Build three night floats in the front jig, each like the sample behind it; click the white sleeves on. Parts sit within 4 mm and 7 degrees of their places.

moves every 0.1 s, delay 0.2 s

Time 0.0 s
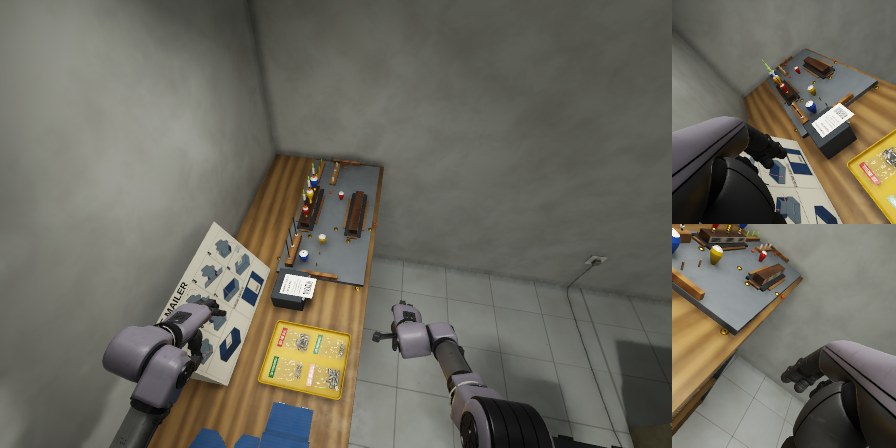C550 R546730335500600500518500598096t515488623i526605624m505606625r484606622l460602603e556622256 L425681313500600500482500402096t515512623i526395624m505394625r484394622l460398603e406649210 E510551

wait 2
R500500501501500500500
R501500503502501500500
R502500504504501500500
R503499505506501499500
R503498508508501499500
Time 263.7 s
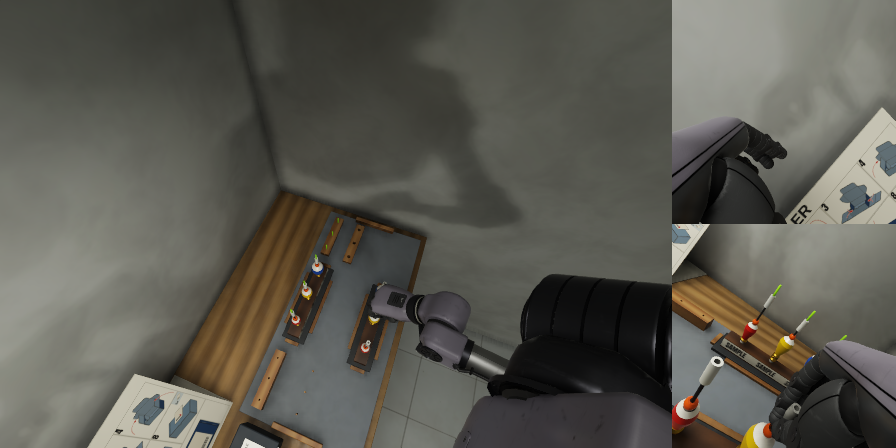C560 R528706300491599505411490544000t514546622i521553624m505546621r488543556l472540551e611632238 L391648208500600500581500441096t515512623i526395624m505394625r484394622l460398603e460646148 E446560

hold
hold
hold
hold
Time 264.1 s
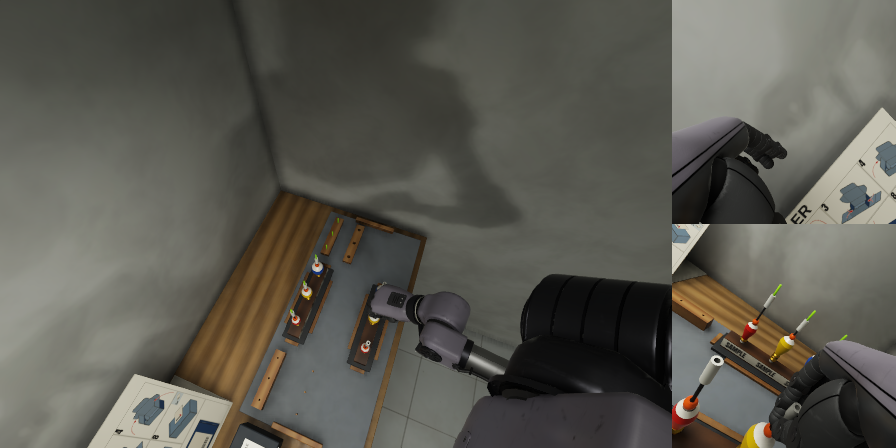C560 R528706300490599505411489544000t514546622i521553624m505546621r488543556l472540551e610632238 L391648208500600500581500441096t515512623i526395624m505394625r484394622l460398603e460646148 E446560

hold
hold
hold
hold
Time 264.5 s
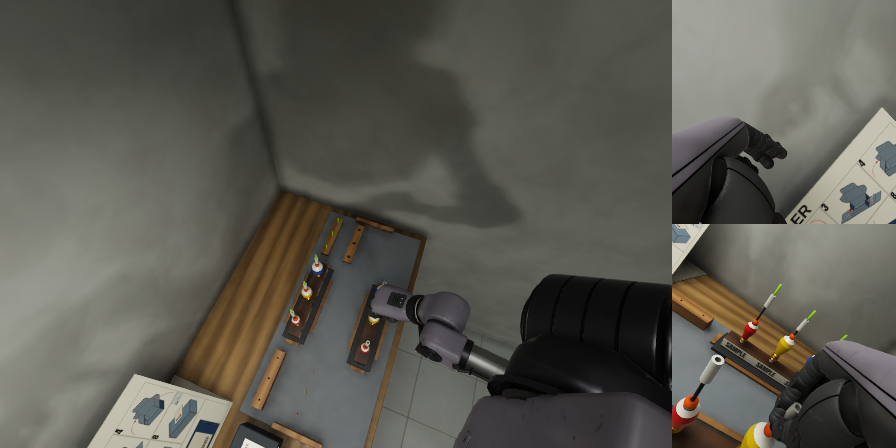C560 R528706300490599505411489544000t514546622i521553624m505546621r488543556l472540551e610632238 L391648208500600500581500441096t515512623i526395624m505394625r484394622l460398603e460646148 E446560

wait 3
R500505500
R498501501499500498500
R498501501t504518490i499493497m500496498r500499502l500499502
Rt502498499i500505500m500510502r500499505l500499504
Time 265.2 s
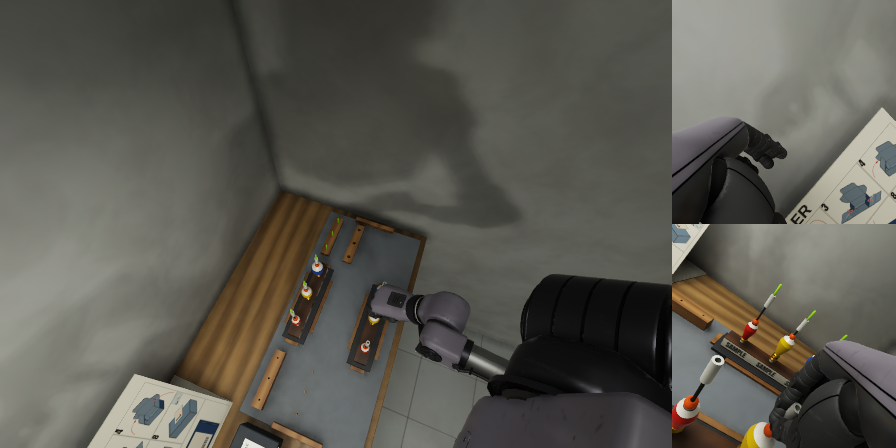C560 R528706300491599504411490544000t514546622i521553624m505546621r488543556l472540551e610632238 L391648208500600500581500441096t515512623i526395624m505394625r484394622l460398603e460646148 E446560

Rt501483502i501512502m500518504r500496507l501498508
Rt501480503i501513502m500520505r500498507l501498506
Rt500481503i501511501m500522506r500499506l500499504
R498503501t500492501i501508500m500520505
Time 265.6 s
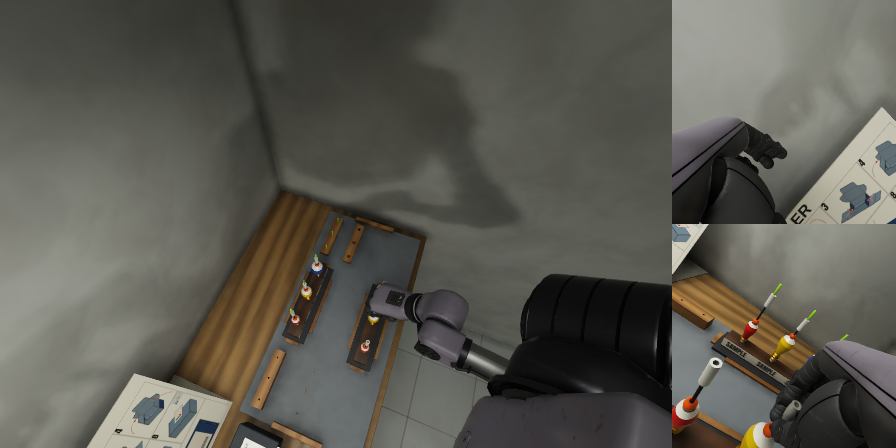C560 R527706300492600504411491544000t515543622i521558624m505549620r488541560l473539555e610632238 L391648208500600500581500441096t515512623i526395624m505394625r484394622l460398603e460646148 E446560

Rt500499500m500518504l500500501
Rm500515504
Ri500499500m500512503
Ri500497500
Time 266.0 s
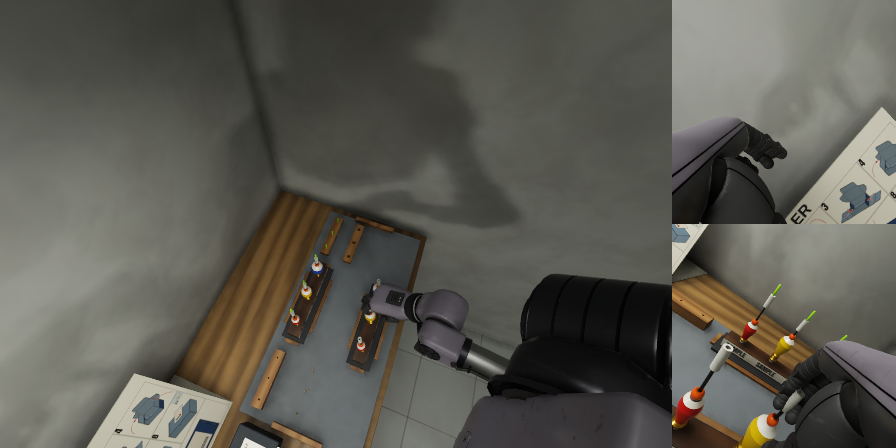C560 R527705300492600504411491544027t515526625i523571625m505566624r489540566l473538559e610632239 L391648208500600500581500441096t515512623i526395624m505394625r484394622l460398603e460646148 E446560

Ri500496500m500509503
Ri499495500m500508503
Ri499494500m500507503
hold
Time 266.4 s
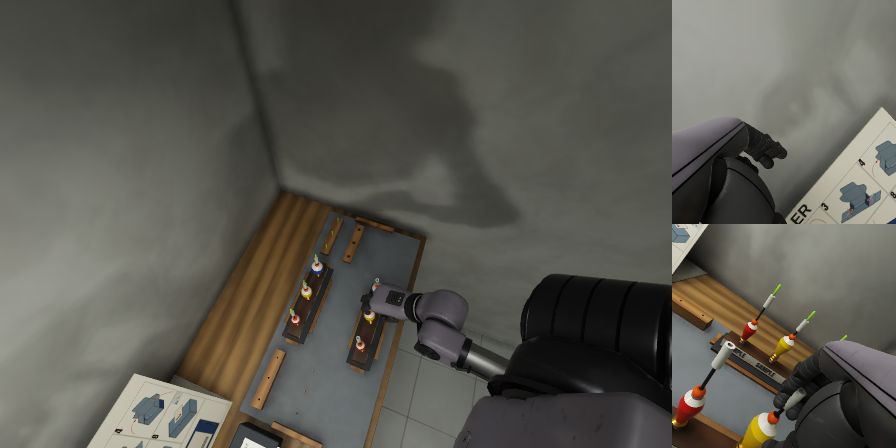C560 R527705300492600504411491544028t516527624i523571625m505570625r489540566l473538560e610632239 L391648208500600500581500441096t515512623i526395624m505394625r484394622l460398603e460646148 E446560

Ri500495500m500505502
Rm500504501
Rm500503501
Rm500501501
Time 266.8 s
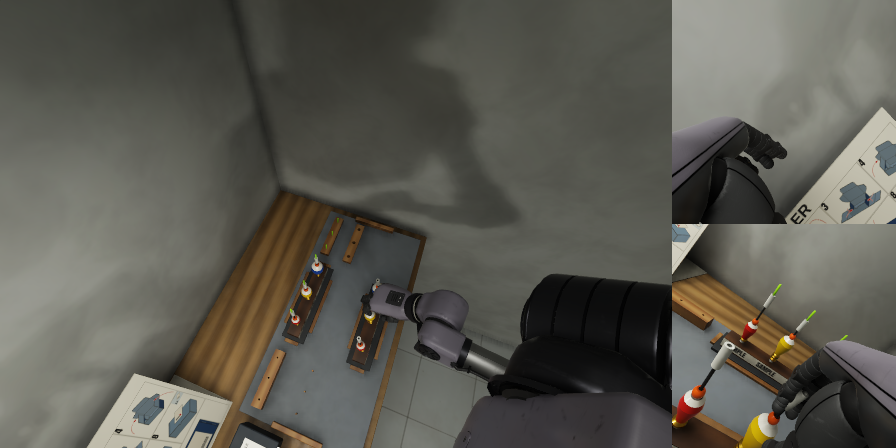C560 R527706300492600504411491544026t516527624i522566625m505571627r489540566l473538560e610632238 L391648208500600500581500441096t515512623i526395624m505394625r484394622l460398603e460646148 E446560

Ri500502501
R501501500i500504501m500499500
R502501499i500505501m500498499
R503501498i501507501m500497498
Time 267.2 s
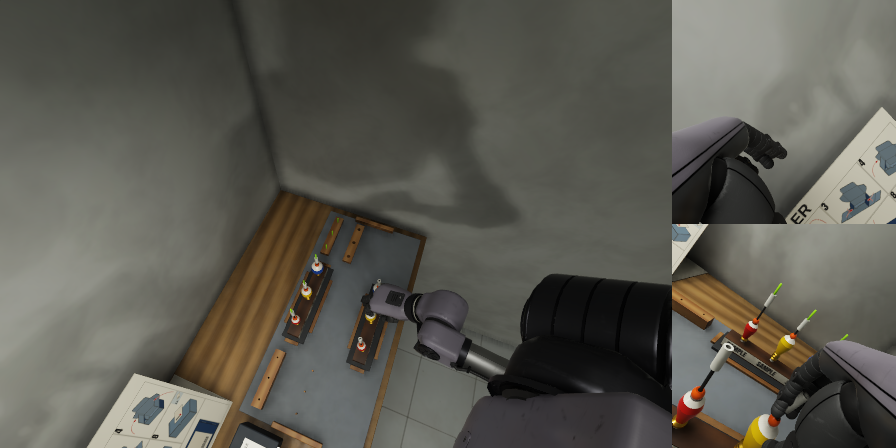C560 R527706300492600504411491544024t516527624i522561625m505572628r489540566l473538560e610632238 L391648208500600500581500441096t515512623i526395624m505394625r484394622l460398603e460646148 E446560

R503501498i501508501m500496498
R504500499i501508502m500496498
R504500499i501509502m500495499
R503500498i501509502m500495498
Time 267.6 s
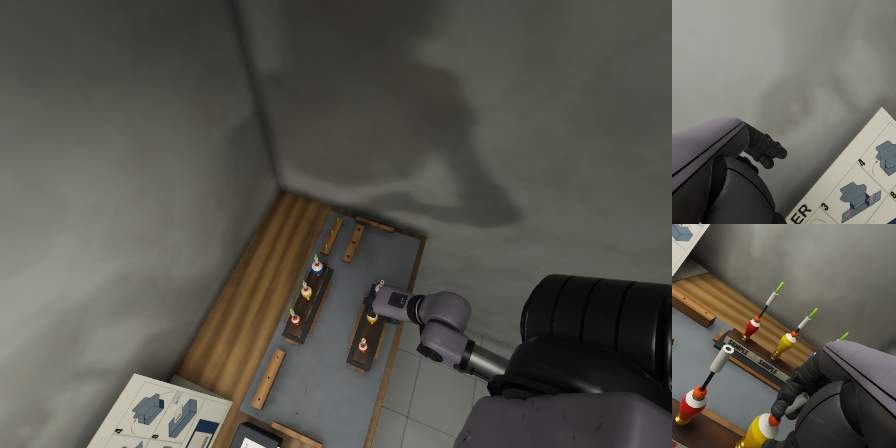C560 R529706299492600504411491544024t516527624i522562624m505570626r489540566l473538560e611631238 L391648208500600500581500441096t515512623i526395624m505394625r484394622l460398603e460646148 E446560

R503500498m500494498
Ri501508501m500493497
R501500500m500492497
Rm500491497
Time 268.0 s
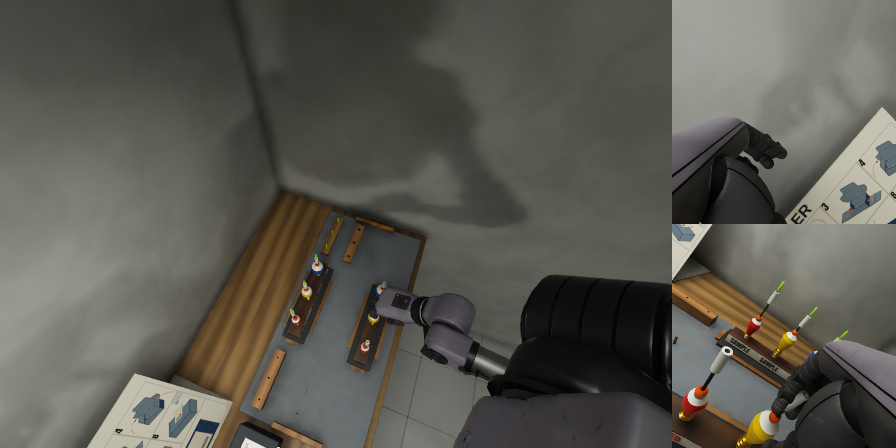C560 R531706298492600504411491544026t516527624i522566626m505571626r489540566l473538560e613630238 L391648208500600500581500441096t515512623i526395624m505394625r484394622l460398603e460646148 E446560

hold
Rm500491497
Rm500491497
Rm500491497
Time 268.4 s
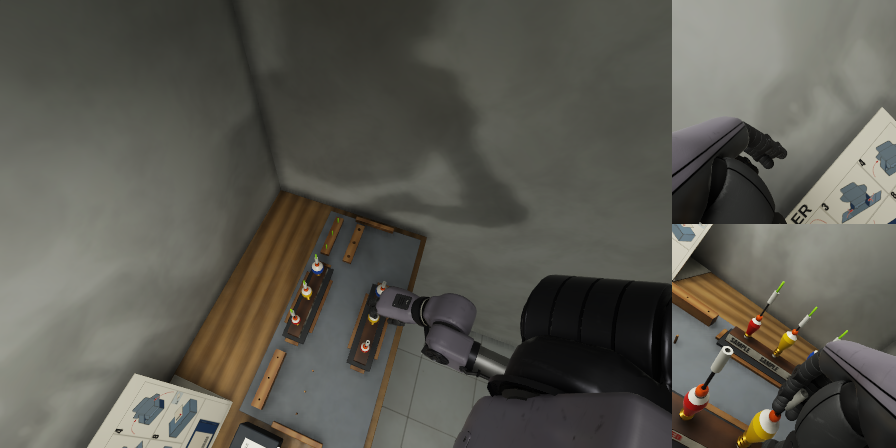C560 R531706298492600504411491544026t516527624i522568626m505569626r489540566l473538560e613630238 L391648208500600500581500441096t515512623i526395624m505394625r484394622l460398603e460646148 E446560

Ri500501500
Ri500497500m500500501
Ri500496499m500502501
Ri500495499m500504502
